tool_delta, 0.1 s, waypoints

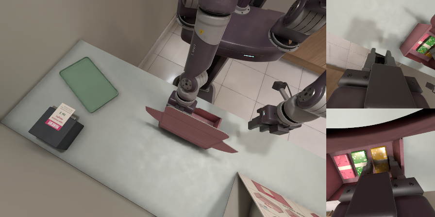R 89 607 195, -12 97 -23, -90 0 45, 49. L 362 509 138, 0 100 0, -98 0 19, 30. Base. Camera 1488, 6 93 36, 100 -7 0

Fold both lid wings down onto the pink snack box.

R517499428500500501500 L500500500500502500500 B500500500
